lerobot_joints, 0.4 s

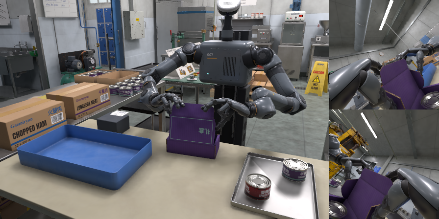R joints 48 44 -59 82 15 21 52, 684 15 1015, 40 74 -54, 30 45 84, 90, tips 16 -6 124, 28 100 125, 6 100 125, -13 40 66. L joints 15 40 -8 107 94 -26 -41, 662 160 1015, 59 -59 -55, -44 33 -83, 90, tips 17 6 123, 28 -100 125, 6 -100 125, -13 -40 67. Torso joints 635. Base. Camera 1543 490 1371, -80 -50 -32, -52 85 -2
{"right_j1.pos": 48.1, "right_j2.pos": 43.7, "right_j3.pos": -59.1, "right_j4.pos": 82.2, "right_j5.pos": 14.6, "right_j6.pos": 21.2, "right_j7.pos": 52.0, "right_grip.pos": 94, "right_thumb_x.pos": 16.5, "right_thumb_y.pos": -6.2, "right_thumb_z.pos": 123.9, "right_index_x.pos": 28.5, "right_index_y.pos": 100.2, "right_index_z.pos": 124.7, "right_middle_x.pos": 5.6, "right_middle_y.pos": 100.4, "right_middle_z.pos": 124.7, "right_ring_x.pos": -13.1, "right_ring_y.pos": 40.3, "right_ring_z.pos": 66.4, "left_j1.pos": 15.5, "left_j2.pos": 39.8, "left_j3.pos": -8.3, "left_j4.pos": 107.0, "left_j5.pos": 93.8, "left_j6.pos": -25.9, "left_j7.pos": -40.8, "left_grip.pos": 93, "left_thumb_x.pos": 17.1, "left_thumb_y.pos": 6.4, "left_thumb_z.pos": 123.3, "left_index_x.pos": 28.4, "left_index_y.pos": -99.6, "left_index_z.pos": 124.6, "left_middle_x.pos": 5.6, "left_middle_y.pos": -100.0, "left_middle_z.pos": 124.5, "left_ring_x.pos": -13.1, "left_ring_y.pos": -40.2, "left_ring_z.pos": 66.8, "t1.pos": 634.8, "forward.pos": 0.0, "left.pos": 0.0, "turn_left.pos": 0.0}

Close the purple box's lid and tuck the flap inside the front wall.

{"right_j1.pos": 49.7, "right_j2.pos": 44.9, "right_j3.pos": -60.5, "right_j4.pos": 82.1, "right_j5.pos": 14.4, "right_j6.pos": 21.0, "right_j7.pos": 53.5, "right_grip.pos": 92, "right_thumb_x.pos": 16.3, "right_thumb_y.pos": -4.3, "right_thumb_z.pos": 124.6, "right_index_x.pos": 28.8, "right_index_y.pos": 99.5, "right_index_z.pos": 124.6, "right_middle_x.pos": 5.6, "right_middle_y.pos": 100.5, "right_middle_z.pos": 124.8, "right_ring_x.pos": -13.3, "right_ring_y.pos": 40.2, "right_ring_z.pos": 65.7, "left_j1.pos": 16.1, "left_j2.pos": 41.4, "left_j3.pos": -10.4, "left_j4.pos": 107.6, "left_j5.pos": 91.6, "left_j6.pos": -23.6, "left_j7.pos": -37.0, "left_grip.pos": 89, "left_thumb_x.pos": 17.5, "left_thumb_y.pos": 2.9, "left_thumb_z.pos": 124.0, "left_index_x.pos": 28.5, "left_index_y.pos": -99.0, "left_index_z.pos": 124.3, "left_middle_x.pos": 5.6, "left_middle_y.pos": -100.0, "left_middle_z.pos": 124.5, "left_ring_x.pos": -13.1, "left_ring_y.pos": -40.2, "left_ring_z.pos": 66.9, "t1.pos": 634.8, "forward.pos": 0.1, "left.pos": 0.0, "turn_left.pos": 0.0}
